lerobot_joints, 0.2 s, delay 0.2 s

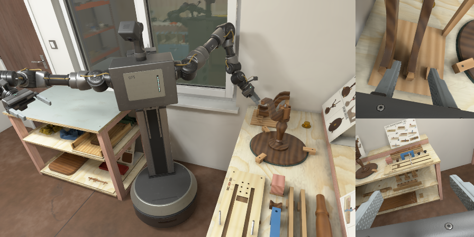R joints 49 100 -27 107 -36 50 -91, 446 -442 484, 50 80 -34, 84 -55 -3, 110. L joints 52 136 -132 122 21 -24 -69, 27 726 136, 33 58 -74, 87 -50 0, 46. Torso joints 709. Base. Camera 1354 78 907, -85 6 -53, 12 99 -9
{"right_j1.pos": 49.4, "right_j2.pos": 99.8, "right_j3.pos": -26.7, "right_j4.pos": 107.4, "right_j5.pos": -35.7, "right_j6.pos": 49.9, "right_j7.pos": -91.2, "right_grip.pos": 100, "left_j1.pos": 52.4, "left_j2.pos": 135.6, "left_j3.pos": -131.9, "left_j4.pos": 122.2, "left_j5.pos": 21.2, "left_j6.pos": -24.3, "left_j7.pos": -69.0, "left_grip.pos": 41, "t1.pos": 709.3, "forward.pos": 0.0, "left.pos": 0.0, "turn_left.pos": 0.0}

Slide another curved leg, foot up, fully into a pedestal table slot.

{"right_j1.pos": 49.4, "right_j2.pos": 99.8, "right_j3.pos": -26.7, "right_j4.pos": 107.4, "right_j5.pos": -35.7, "right_j6.pos": 49.9, "right_j7.pos": -91.3, "right_grip.pos": 100, "left_j1.pos": 55.7, "left_j2.pos": 129.7, "left_j3.pos": -132.8, "left_j4.pos": 115.2, "left_j5.pos": 20.1, "left_j6.pos": -24.2, "left_j7.pos": -65.7, "left_grip.pos": 41, "t1.pos": 709.3, "forward.pos": -0.3, "left.pos": 0.0, "turn_left.pos": 0.0}
